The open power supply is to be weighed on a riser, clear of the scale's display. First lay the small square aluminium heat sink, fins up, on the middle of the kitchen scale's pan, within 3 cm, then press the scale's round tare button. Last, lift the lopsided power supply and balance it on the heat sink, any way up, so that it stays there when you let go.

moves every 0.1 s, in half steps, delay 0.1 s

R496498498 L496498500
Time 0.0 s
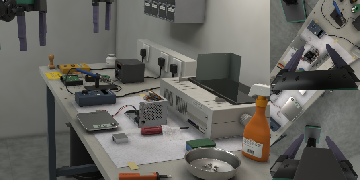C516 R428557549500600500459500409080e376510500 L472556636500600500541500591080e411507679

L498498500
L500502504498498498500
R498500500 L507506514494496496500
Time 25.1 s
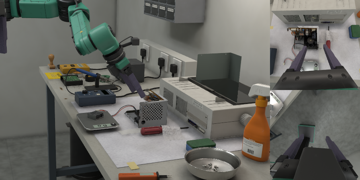C516 R408557516500600500459500409080e348518484 L508600584552582524544499410060e442534633

L525498514510508479500
L517498509507504487500
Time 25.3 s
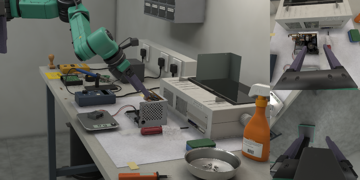C516 R408557516500600500459500409080e348518484 L512600585560575527541500409060e442535633

hold
L500498502500500498500
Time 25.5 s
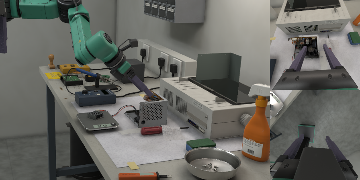C516 R408557516500600500459500409080e348518484 L514600586564571528539500408060e442535633

hold
hold
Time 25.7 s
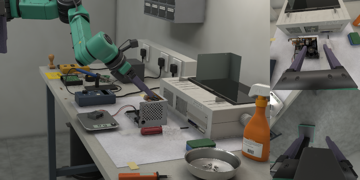C516 R408557516500600500459500409080e348518484 L515600586565571528539500408060e442535633

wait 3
L498500504
hold
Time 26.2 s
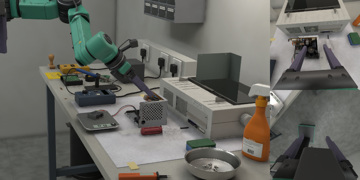C516 R408557516500600500459500409080e348518484 L515599587565571528539500408060e442535633

L498498502
hold
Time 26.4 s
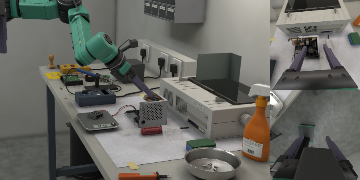C516 R408557516500600500459500409080e348518484 L515600587565571528539500408060e442535633

hold
L504514504
L510530505
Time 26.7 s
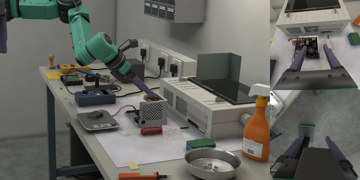C516 R408557516500600500459500409080e348518484 L515600587565571528539500408060e442535633

L517550509
L523562510500500498500
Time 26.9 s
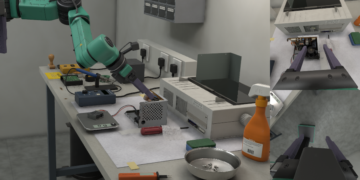C516 R408557516500600500459500409080e348518484 L516603587565571528539500408060e442537632

L521560510
L517548509
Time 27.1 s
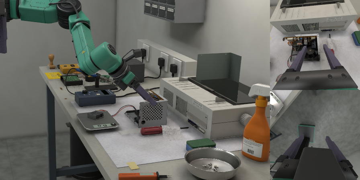C516 R408557516500600500459500409080e348518484 L519610588565571528540500408060e441541630

L511530507
L504516506
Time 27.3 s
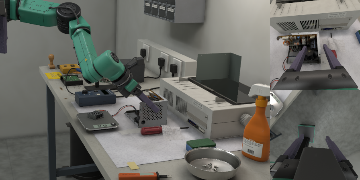C516 R409557516500600500459500409080e348518484 L521615589565570528540500408060e441545628

L500506502
hold
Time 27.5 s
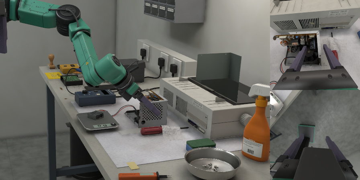C516 R408557516500600500459500409080e348518484 L522618590565570528539500408060e441546627

hold
L498498502500502500460
L498498502500500500460
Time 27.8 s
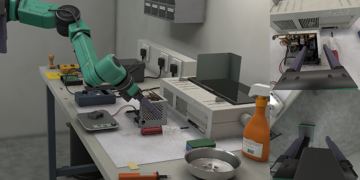C516 R408557516500600500459500409080e348518484 L522618589565570528539500408060e441546627

L498498502500500500460
L498498500498500500463
